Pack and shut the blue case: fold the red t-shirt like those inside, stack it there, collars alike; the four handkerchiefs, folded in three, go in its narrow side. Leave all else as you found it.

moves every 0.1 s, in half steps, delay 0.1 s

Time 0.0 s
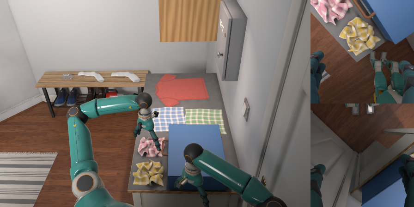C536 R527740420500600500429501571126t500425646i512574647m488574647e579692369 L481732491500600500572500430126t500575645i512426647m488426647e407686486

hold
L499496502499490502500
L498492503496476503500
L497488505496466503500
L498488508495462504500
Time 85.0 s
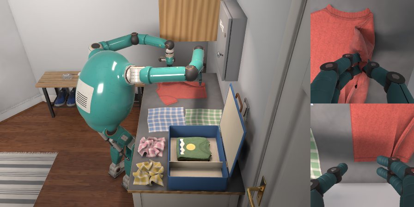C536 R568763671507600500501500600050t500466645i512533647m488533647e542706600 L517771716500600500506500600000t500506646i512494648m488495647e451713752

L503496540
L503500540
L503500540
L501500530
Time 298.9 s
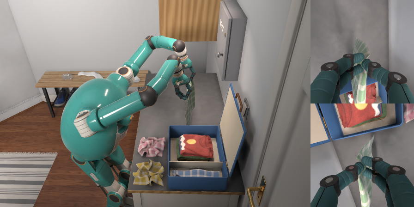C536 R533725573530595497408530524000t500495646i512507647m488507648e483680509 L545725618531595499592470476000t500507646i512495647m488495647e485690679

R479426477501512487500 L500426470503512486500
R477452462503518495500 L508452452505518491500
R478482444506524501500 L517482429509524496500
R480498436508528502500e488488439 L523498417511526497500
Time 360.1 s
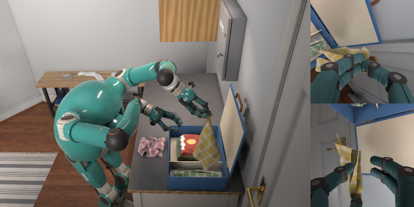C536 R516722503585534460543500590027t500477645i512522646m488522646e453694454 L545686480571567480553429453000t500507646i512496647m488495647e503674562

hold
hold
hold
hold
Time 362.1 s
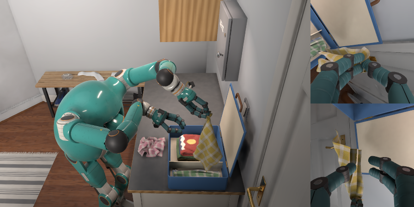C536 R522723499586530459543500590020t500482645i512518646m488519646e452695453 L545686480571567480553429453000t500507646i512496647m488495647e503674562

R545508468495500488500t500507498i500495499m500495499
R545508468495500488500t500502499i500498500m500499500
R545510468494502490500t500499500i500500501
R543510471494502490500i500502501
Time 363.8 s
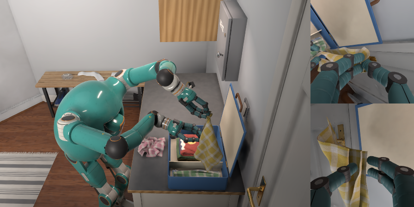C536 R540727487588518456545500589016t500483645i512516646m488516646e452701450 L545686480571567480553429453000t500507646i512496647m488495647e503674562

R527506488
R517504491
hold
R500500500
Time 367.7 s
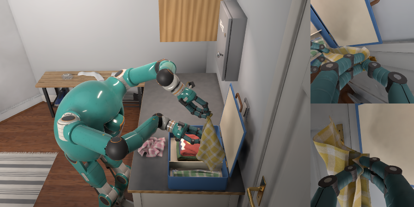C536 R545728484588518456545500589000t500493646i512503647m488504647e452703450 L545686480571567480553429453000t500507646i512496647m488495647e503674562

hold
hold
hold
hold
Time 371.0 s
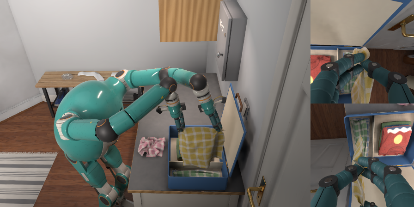C536 R519709485522598499506499600000t500494646i512501646m488504647e445680453 L561710482539589476490478403000t500507646i512496647m488495647e508684560

hold
hold
hold
hold
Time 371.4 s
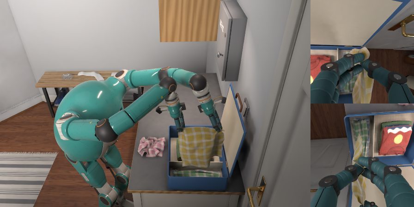C536 R519709485523597499507500600000t500494646i512501646m488504647e445680452 L561710482539589476490478403000t500507646i512496647m488495647e508684560

hold
hold
hold
hold
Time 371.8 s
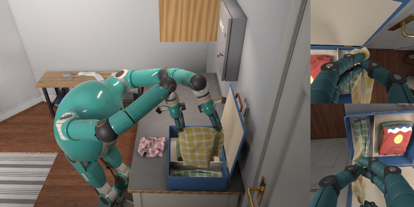C536 R519709485523597499507500600000t500494646i512501646m488504647e445680452 L561710482539589476490478403000t500507646i512496647m488495647e508684560

hold
hold
hold
hold
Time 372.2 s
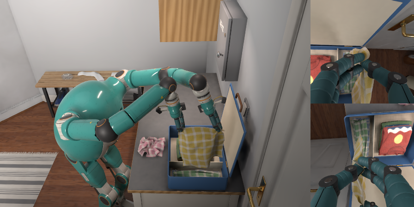C536 R519709485523597499507500600000t500494646i512501646m488504647e445680452 L561710482539589476490478403000t500507646i512496647m488495647e508684560

hold
hold
hold
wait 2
R500508500 L500514500
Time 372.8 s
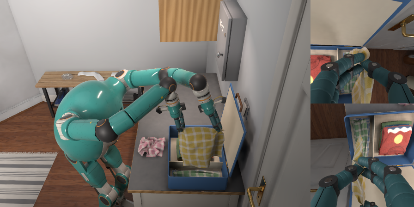C536 R519709485523597499507500600000t500494646i512501646m488504647e445680452 L561710482539589476490478403000t500507646i512496647m488495647e508684560

R500516500499500502500 L501528498503500499500
R499520497 L503536499
R498520499501500503500 L502534497
R498520499 L503534499502500501500
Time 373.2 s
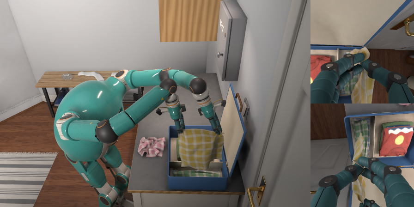C536 R519712484522598498507500600000t500494646i512501646m488504647e445681452 L561715482539589477490479403000t500507646i512496647m488495647e509687560

R498520499 L501534498
R499518497499500502500 L501534498503500499500
R499518497 L501534498
R498520499 L504532497503498499500
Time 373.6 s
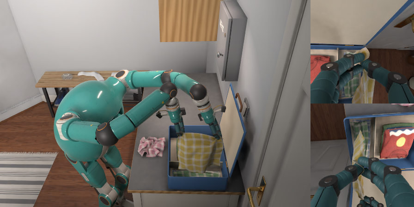C536 R519716484521598499507500600000t500494646i512501646m488505647e446683450 L561722482539589478490481402000t500507646i512496647m488495647e511690561

R499520497501500503500 L503534499
R499518497t500517491 L501536498502500501500
R498516499 L503532499502500501500
R498510499 L503520499
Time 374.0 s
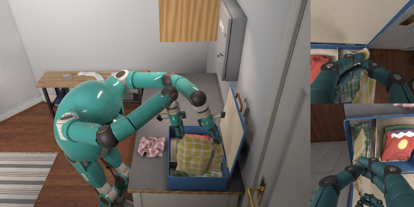C536 R519720484519598499506500600000t500494646i512501646m488505647e446685449 L561729481539590480490482402000t500507646i512496647m488495647e512694562

R498504499
hold
L500500500
hold
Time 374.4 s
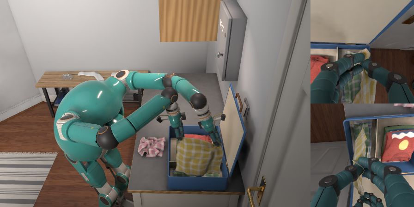C536 R518721484519598499506500600000t500494646i512501646m488505647e446686449 L562732481539590480491483402000t500507646i512496647m488495647e513695561

hold
hold
hold
hold
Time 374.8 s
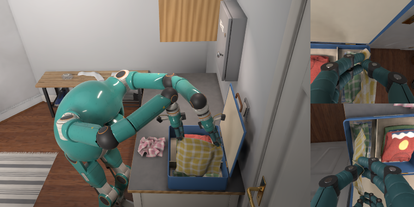C536 R518721484519598499506500600000t500494646i512501646m488505647e446686449 L562732481539590480491483402000t500507646i512496647m488495647e513695561

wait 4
R499506493 L501508494
R499514486 L501514487
R498518483 L499520481
R498518483 L500518484498500499500
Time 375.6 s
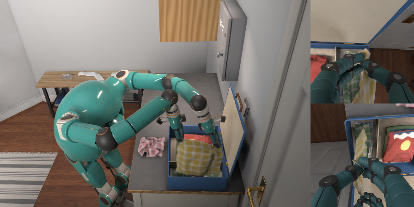C536 R518723482519598499506500600000t500494646i512501646m488505647e445687448 L561734479539590480491483402000t500507646i512496647m488495647e512696560

R498518483 L500518484
R498516483 L500518484498500499500
R497516485 L498518483497500501500
R498518483e491506488 L500518484
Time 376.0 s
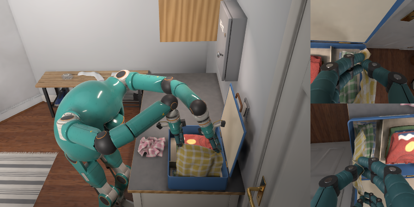C536 R518727478519598499506500600000t500494646i512501646m488505647e444689445 L561737476539590479490481402000t500507646i512496647m488495647e511698557

R498518483e490500490 L500518484498502499500
R499516486e491502491 L501518487498502499500
R498516499e500510496 L502516497
R499522511e505516498 L501524510
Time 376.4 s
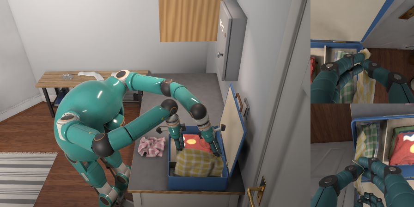C536 R518731475519598499506500600000t500494646i512501646m488505647e442690443 L561741473539589477490480403000t500507646i512496647m488495647e509699554

R501514519e507506504 L503516515i500511494
R500518521e507506504 L501520519
R502514522e508502507 L501516519
R501510523 L503512520
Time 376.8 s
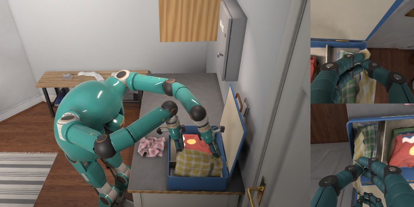C536 R518735479519598499506500600000t500494646i512501646m488505647e443692443 L561745476539589477490480403000t500507646i512496647m488495647e513702559

R500506525 L502508522
R500510525 L501510523
R501510523 L502510522
R502508522 L503510520
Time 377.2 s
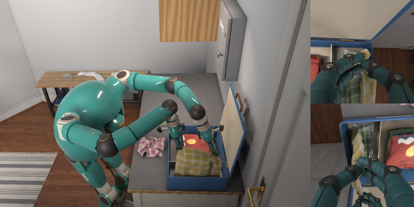C536 R518737484519598499506500600000t500494646i512501646m488505647e445693445 L561747480539589477490480403000t500507646i512496647m488495647e516703564

R501504514 L502506513
hold
hold
R498500499
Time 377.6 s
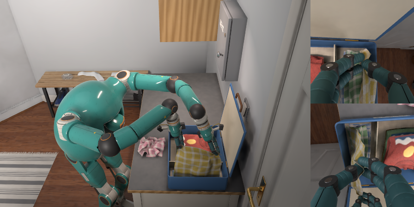C536 R518738487519598499506500600000t500494646i512501646m488505647e446693446 L561748483539589477490480403000t500507646i512496647m488495647e518704568

hold
hold
hold
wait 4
R500508509 L502510508
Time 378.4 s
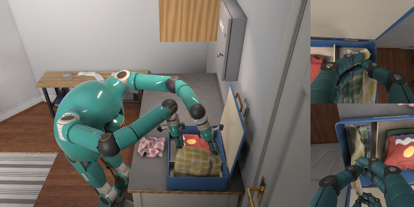C536 R518738486519598499506500600000t500494646i512501646m488505647e446693446 L561748482539589477490480403000t500507646i512496647m488495647e518703568

R501516519 L502518517
R502520526 L503522524
R502518526 L503520523
R501520523 L503522523
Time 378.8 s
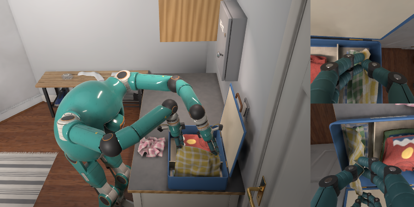C536 R519741490519598499506500600000t500494646i512501646m488505647e448694447 L562751486539589477490480403000t500507646i512496647m488495647e519705571

R500520521 L502522522
R500520521 L503520520
R499520518 L502520517
R500520516 L502520517
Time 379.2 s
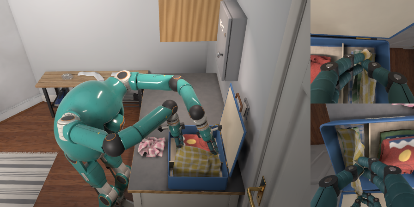C536 R519746495519598499506500600000t500494646i512501646m488505647e450696449 L562756490539589477489480403000t500507646i512496647m488495647e522707576

R500518516 L502520517
R500518516 L503520515
R500516516 L501518514
R500510509 L500512509
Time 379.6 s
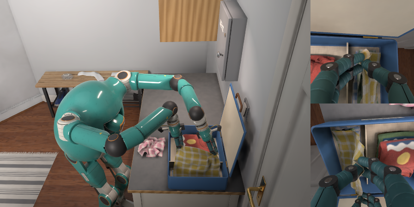C536 R519750498519598499506500600000t500494646i512501646m488505647e452699451 L562760494539589477490479403000t500507646i512496647m488495647e523709580

hold
R500500500
hold
hold
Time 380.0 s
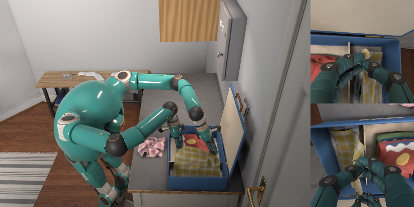C536 R519751499519598499506500600000t500494646i512501646m488505647e452699451 L562761495539589477490480403000t500507646i512496647m488495647e523710582

hold
hold
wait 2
R497504496495500502500 L502506497498500499500
R498510492488500500500 L501512494496500500500
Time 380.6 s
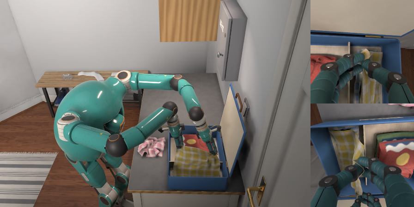C536 R519751499519598498506500600000t500494646i512501646m488505647e452699451 L562761495539589477490479403000t500507646i512496647m488495647e523710582

R499514490487502499500 L501514494493500501500
R500514488486502501500 L501512494493502501500
R499512486486502501500e504492509 L501512489491502500500
R499512481488502500500e500488504 L500512484489502499500
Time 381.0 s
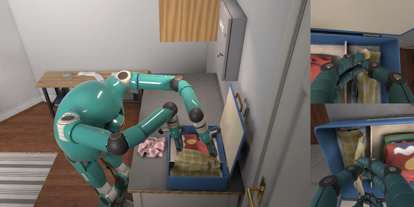C536 R519754496518598488507511599000t500494646i512501646m488505647e453699453 L562764493538588472489475404000t500507646i512496647m488495647e524712583

R498512478488502500500e501496503 L499514481488502500500
R497514476487500502500e500502500 L500514479490502501500
R497514476487500502500 L502512480490502501500
R498512478488502500500 L499512481489502499500
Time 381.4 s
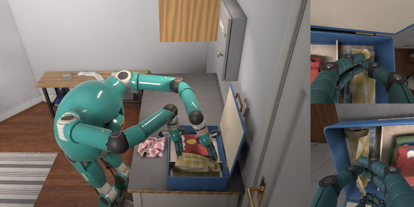C536 R519756491517596479508520598000t500494646i512501646m488505647e454698454 L562766489538586465488467406000t500507646i512496647m488495647e524714583

R499512481489502499500 L498514483489502499500
R498516483488500500500 L500516484491502500500
R498518483490500501500 L502516485490502501500
R498518483491502500500 L500516484490502501500
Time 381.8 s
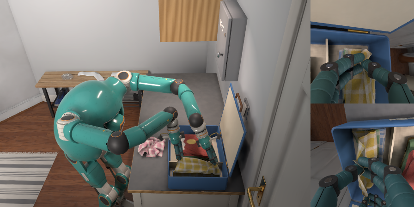C536 R518760487517594471508528596000t500495646i512501646m488505647e454698454 L562769485537583458486461409000t500507646i512496647m488495647e524717583

R498516483491502500500 L500516484491502500500
R498516483490500501500 L500518484491502500500
R500516484490500501500 L501516487491502500500
R500518484491502500500 L499516486491502500500
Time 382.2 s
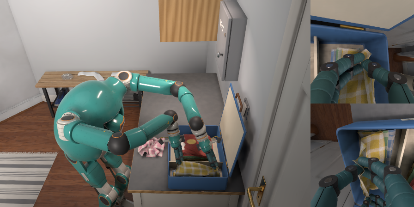C536 R518763483516592465509534594000t500495646i512501646m488505647e454700454 L561773481536580452485454412000t500507646i512496647m488495647e523721583

R499520486491502500500 L500518484491502500500
R498520487493500501500 L498522483491502500500
R499520486494500499500 L500522484491502500500
R499522486494500499500 L500522484493502501500
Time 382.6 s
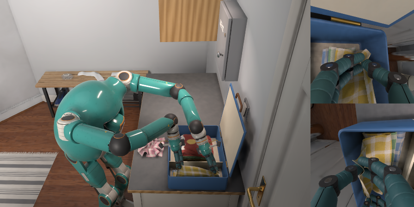C536 R518767480516590459509540591000t500495646i512501646m488505647e455701454 L561777478535577447484449416000t500507646i512496647m488494647e523725582

R499522486495502502500 L500522484493502501500
R500520488495502502500 L500520484493500501500
R499512493 L500514491496500500500
hold
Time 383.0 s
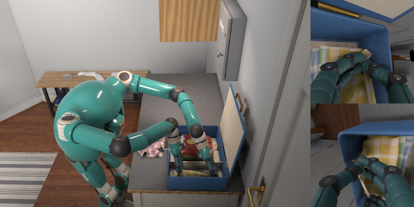C536 R518772477515588456510543590000t500495646i512501646m488505647e455704454 L561781475534574443484445418000t500507646i512496647m488494647e522729581

L500500500
hold
R500500500
hold
R500502500
R499506502503500499500 L502504501
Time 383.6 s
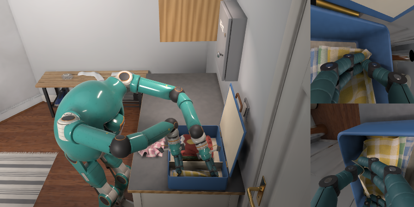C536 R518772477515588456510543590000t500495646i512501646m488505647e455704454 L561781474535574442483445419000t500507646i512496647m488494647e522729581

R500512504 L502508501
R500516504504498500500 L501510503503500499500
R501516507504498500500 L500508504
R500514509507500499500 L500506504504498500500
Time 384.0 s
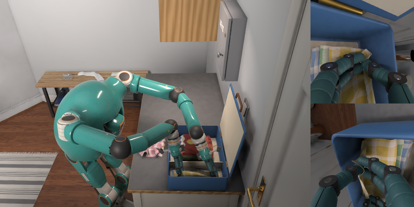C536 R518775478516589458509541591000t500495646i512501646m488505647e455706454 L561783475535575443483445418000t500507646i512496647m488494647e522730580

R500512512510500499500 L502504505507498499500
R499510513512500500500 L502500505507498499500
R499510513512498500500 L501502507507498499500
R501510514510498499500e495502493 L499504506509498500500
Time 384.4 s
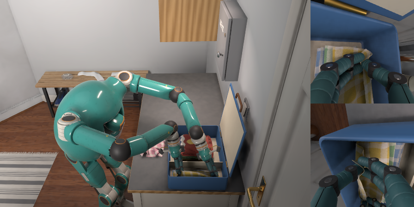C536 R518777481516592464509535593000t500495646i512501646m488505647e455708453 L561783476536577447484449415000t500507646i512496647m488494647e522729580

R501510514510498499500e497502496 L500502504509498500500
R501512514512500500500 L502502505509498500500
R500514512513500501500 L501502507510498499500
R500518512513498501500 L501506507512498500500
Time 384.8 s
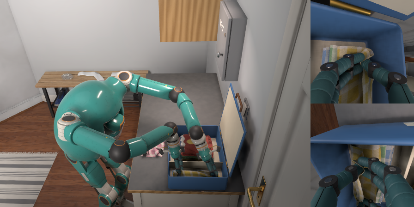C536 R518780484517595472509527596000t500495646i512501646m488505647e454709452 L561784478536580453485455412000t500507646i512496647m488494647e521728578

R500516512513498498500 L502504505510498499500
R500516512513500498500 L501504507510498499500
R500514512512500500500 L499504506509498500500
R501510507 L499502502506498501500
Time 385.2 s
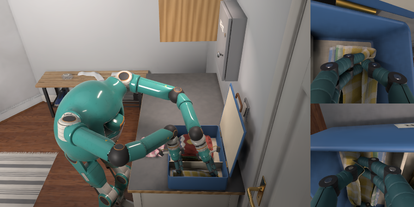C536 R518783487518597481508518598000t500495646i512501646m488505647e453712450 L561785480538583460486462409000t500507646i512496647m488494647e521727576

R501504503503498499500
hold
R500500500500500500500
L501500503
R499500502503500499500 L501500507504500500500
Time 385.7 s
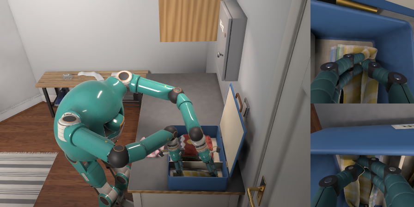C536 R518784487518597483508515599000t500495646i512501646m488505647e453713449 L561785480538584461487464408000t500507646i512496647m488494647e520726574

R499500502507500499500 L501500510510498499500
R499502502509500500500 L501500510512498500500
R502502501507500499500 L500502512513498501500
R501502503507498499500 L499502513513498501500
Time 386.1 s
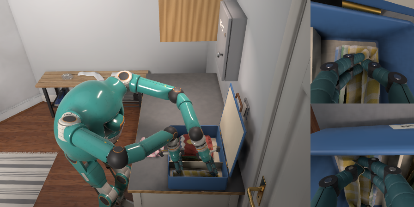C536 R518785488518598487508512599000t500495646i512501646m488505647e452714448 L562785482538586467488469406000t500507646i512496647m488494647e520725573

R501500503507498499500 L500500512512498500500
L501500507507498499500
R500500500
hold
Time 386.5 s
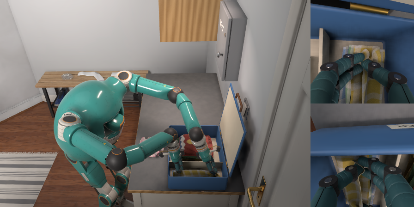C536 R518785488519598492507507600000t500495646i512501646m488505647e451715447 L562786484539589474489476403000t500507646i512496646m488495647e520724571

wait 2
Rt500514492i500491495m500489494 L500500500t500486493i500509495m500512494
R500498500t500504496i500501498m500498497 L501500503t500496497i500500498m500502497
Rt500492499i500512500m500509499 Lt500508499i500490500m500492499
R500496500t500488500i500516501m500512500 L501500503t500512500i500487500m500488499
Rt500487501i500516502m500513501 L499500502t500514501i500487501m500487500
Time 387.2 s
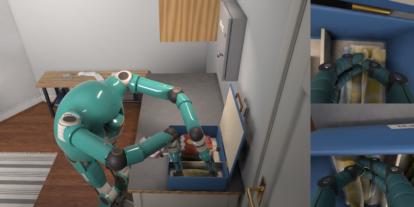C536 R518785488519598492507507599000t500493645i512504645m488506646e451715447 L562786484539589474489477403000t500508645i512493646m488493646e520724572

R499498497t500492501i500509501m500507501 L499500502t500507501i500493501m500493501
Rt500497500i500503500m500502500
hold
Rt500501500i500499500
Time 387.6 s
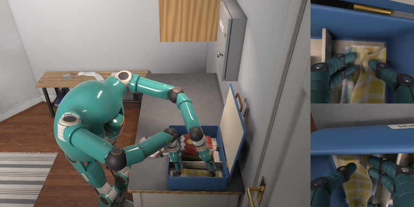C536 R518784488519598492507507600019t500481645i512517647m488517647e450715447 L562786485539589474489477403021t500519646i512482647m488482647e520724572

hold
R502498501502500501500 L501500503
R500496504 L500498504503500499500
R501494507503500499500 L502496505507498499500
R501492507505500498500 L500494504510498499500
R501490507505500498500 L499494506510498499500
